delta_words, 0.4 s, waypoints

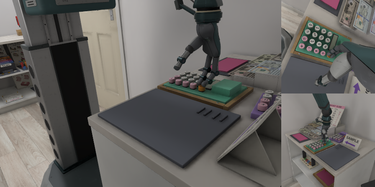R 125 188 539, -56 80 -22, 75 60 28, 83, tips 15 -3 124, 21 95 125, 4 96 125. Camera 1041, -3 40 92, 100 7 0

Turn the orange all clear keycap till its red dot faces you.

R right 2 down 1 away 24 cw 42 open 1t500500500i500503500m500500500
